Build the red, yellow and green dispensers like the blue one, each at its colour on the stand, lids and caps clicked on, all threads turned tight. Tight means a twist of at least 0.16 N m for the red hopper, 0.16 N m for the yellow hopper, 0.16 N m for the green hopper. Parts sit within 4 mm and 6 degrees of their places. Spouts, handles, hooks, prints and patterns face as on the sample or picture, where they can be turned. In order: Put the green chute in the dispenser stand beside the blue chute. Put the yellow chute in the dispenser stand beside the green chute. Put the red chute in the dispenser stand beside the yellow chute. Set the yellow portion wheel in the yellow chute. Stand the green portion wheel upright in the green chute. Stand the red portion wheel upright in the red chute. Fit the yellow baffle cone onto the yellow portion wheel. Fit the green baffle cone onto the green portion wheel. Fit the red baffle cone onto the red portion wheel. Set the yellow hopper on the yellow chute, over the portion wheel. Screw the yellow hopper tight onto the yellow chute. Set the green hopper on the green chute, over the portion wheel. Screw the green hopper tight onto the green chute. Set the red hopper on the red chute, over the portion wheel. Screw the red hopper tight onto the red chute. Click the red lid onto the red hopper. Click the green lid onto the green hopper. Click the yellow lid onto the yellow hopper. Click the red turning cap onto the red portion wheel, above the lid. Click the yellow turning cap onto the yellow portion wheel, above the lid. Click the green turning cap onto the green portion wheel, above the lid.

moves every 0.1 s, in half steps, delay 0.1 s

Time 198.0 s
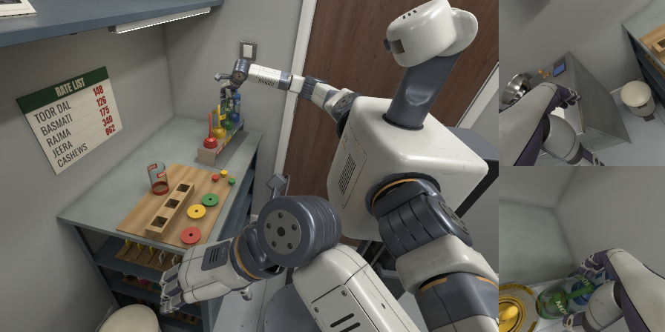C537 R478628543500600500447500585069t515504624i524588625m506588625r490541558l478540553e574588510 L493600298500600500600500493096t515512623i521394624m504394625r487393622l472396602e563573230

R500500500500434500500t500498500r500499506l501499503
R500502500500418500500i500501500m500501500l501499503
R501500502500412500500t500501500l500499502
R501498502498412501500r500500502l500500502
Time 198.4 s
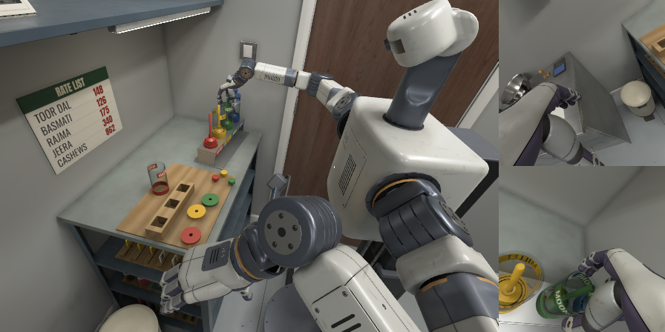C537 R478628543501600500411500545075t515502624i524592625m506592625r490540563l479538557e579584511 L493600298500600500600500493096t515512623i521394624m504394625r487393622l472396602e563573230

R500500500498412501500r500500502
R498500501501412502500t500504500i500496500m500497500r500500502l500501502
R497502499501424502500t500505500i500494500m500495500
R500500500500440500500t500505500m500495500
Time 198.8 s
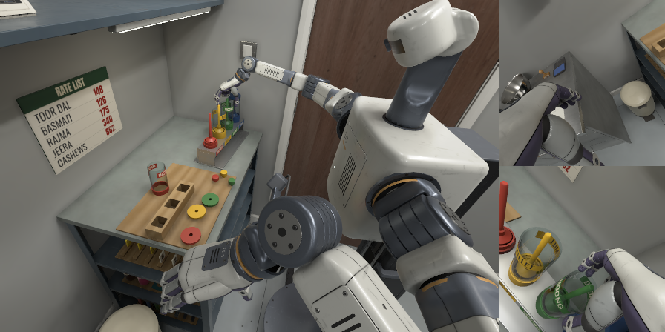C537 R478628544500600500401500487069t515505624i524589625m506589625r490540565l478539559e572590509 L493600298500600500600500493096t515512623i521394624m504394625r487393622l472396602e563573230

R499500498500462500500t500505500i500495500m500495500
Rt500505500i500495500m500495500
R502500499t500499500i500495500m500495500
R503500501t500502500i499499500m500499500
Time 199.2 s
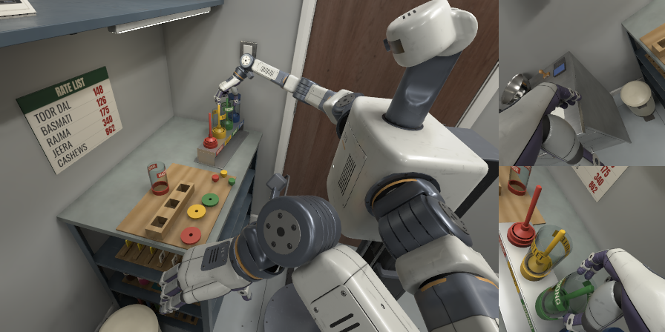C537 R478628543499600500404499471062t515507624i524584625m506585626r490540566l478539560e566591508 L493600298500600500600500493096t515512623i521394624m504394625r487393622l472396602e563573230

R501500502502516499500t501510500i499497500m500497499r500500499l501500499
R501500502502536499500t501518499i499494500m500495499r500500497l501500497
R501500502500560500500t501520499i499492500m500492499
R502500499500578500500i499490499m500491498r500500497
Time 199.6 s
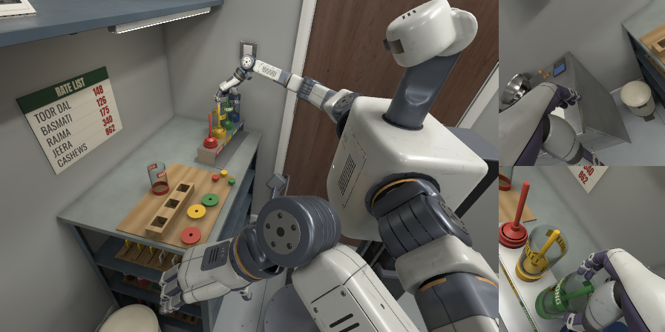C537 R478628544500600500400500494060t515509624i524584625m506585625r490540563l479539557e573589510 L493600298500600500600500493096t515512623i521394624m504394625r487393622l472396602e563573230

R502500499500586500500i499489499m500490498r500500497l500500498
R499500498498586501500l500500498
R497502499498588501500t502518498r500500497l501500498
R499502498500590500500m500491499r500500497l501501498
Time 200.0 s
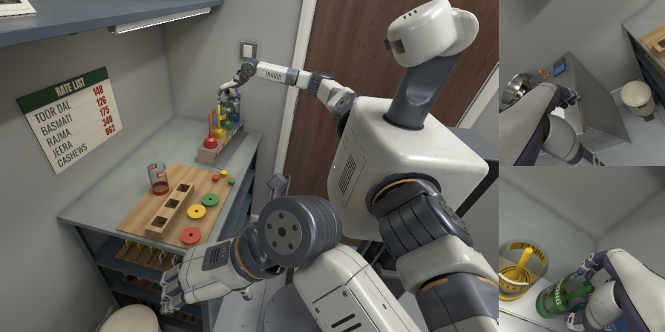C537 R478628544500600500415500553060t514509625i524584625m506584625r491540560l479539555e579584511 L493600298500600500600500493096t515512623i521394624m504394625r487393622l472396602e563573230

R500500500500578500500
R500500500500562500500r499501497l500500498e469522494
R500500500500540500500l500500498
hold
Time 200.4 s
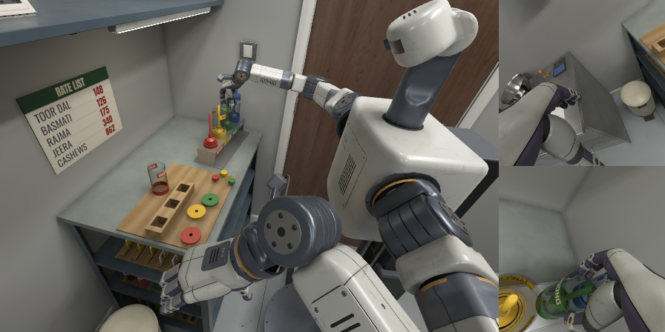C537 R478628544500600500447500585060t515509624i524584625m506584625r490541557l479540553e574588510 L493600298500600500600500493096t515512623i521394624m504394625r487393622l472396602e563573230

hold
Rr500502499l500501499
Rt501517499i499491500m500492499r500501500
Rt501507500i500496500m500496500
R500498500t500499500i500501500m500501500r500499500l500499501
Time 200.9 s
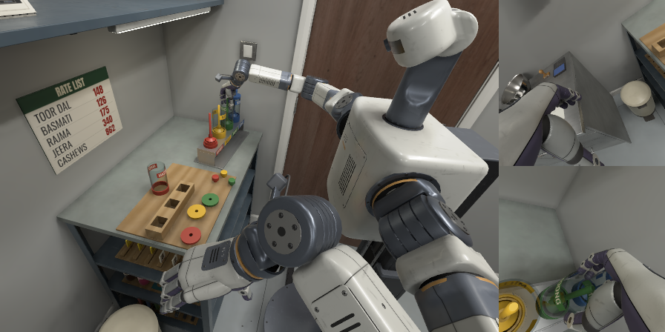C537 R478628544500600500448500586062t515508625i524584625m506585625r490542557l478541551e574588510 L493600298500600500600500493096t515512623i521394624m504394625r487393622l472396602e563573230

Rt500497500i500502500m500502500r500499500
R500500500t500496500i500504500m500505500
R500500500500488500500t500494500i500507500m500507500r500499502l500500502
R500500500500468500500t500496500i499506500m500505500r500501505l501500503
R500500500500444500500i499503500r500499506l501499503
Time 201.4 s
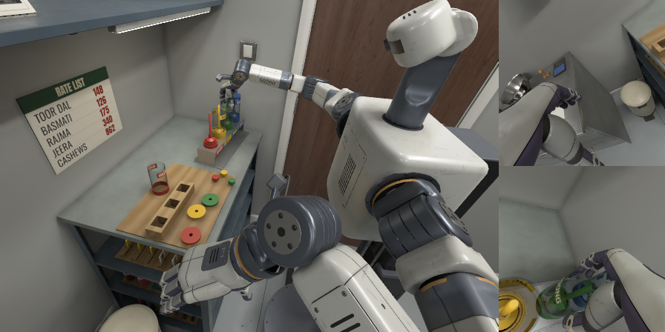C537 R478628544500600500440500580074t515502625i524591625m506591625r490540559l478540553e575587510 L493600298500600500600500493096t515512623i521394624m504394625r487393622l472396602e563573230

R501502502500426500500r500500504l501499505
R501500502498418501500
R501498502498416501500r500500502l500500504
R500500500500414500500r500500502l500500502
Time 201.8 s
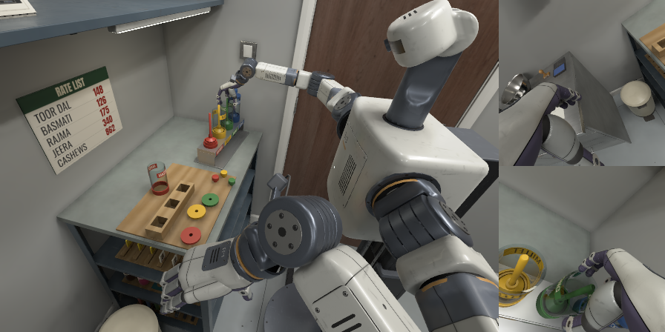C537 R479628544500600500407501536074t515502624i524591625m506592625r490540563l479539558e579584511 L493600298500600500600500493096t515512623i521394624m504394625r487393622l472396602e563573230

R498500501501412502500t500502500i500498500m500498500r500500503
R497500499501424502500t500504500i500495500m500495500
R499500498500440500500t500504500i500495500
R500500500500462500500t500504500i500495500m500495500
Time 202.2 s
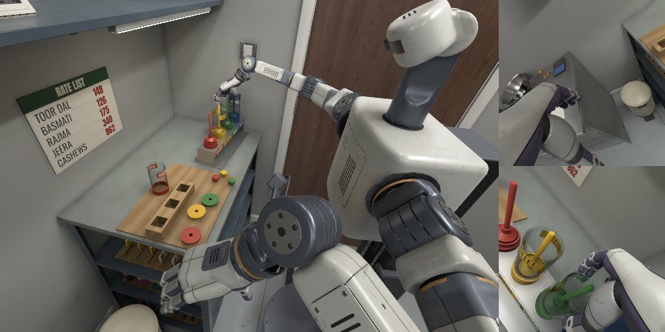C537 R478628544500600500401500483068t515505624i524587625m506588625r490540566l479539559e571590509 L493600298500600500600500493096t515512623i521394624m504394625r487393622l472396602e563573230

R500500500t500504500i500495500m500495500
R500500500502496499500t500504500i500495500m500495500
R502500499t500499500i500495500m500495500
R501500502500516500500t500508500i500497500m500497499r500500499
